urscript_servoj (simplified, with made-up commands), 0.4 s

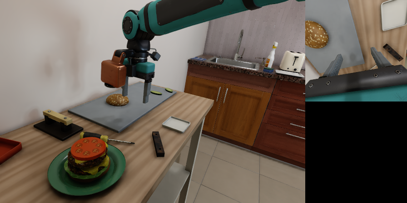R joints 28 2 105 1 73 -106, 597 -284 95, 0 1 -100, -98 21 0, 78. Camera 361 264 331, 27 -88 -39, -94 -33 9
servoj([0.4914, 0.0362, 1.8332, 0.0105, 1.2697, -1.8522])
rq_move(73)

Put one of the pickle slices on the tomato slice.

servoj([0.6477, 0.1523, 1.7099, 0.0025, 1.2736, -2.0064])
